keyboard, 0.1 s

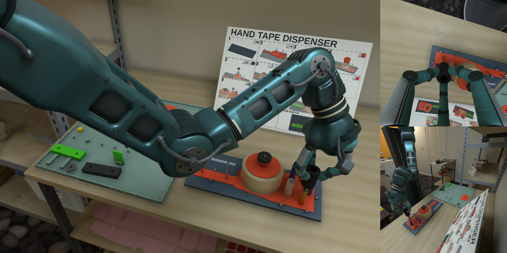R 263 482 436, 0 100 4, -82 -2 58, 22, tips 0 -18 152, 16 10 152, -18 11 152. Base. Camera 614, -1 63 78, 100 1 0

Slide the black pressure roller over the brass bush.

> f2 s1 i1 x15
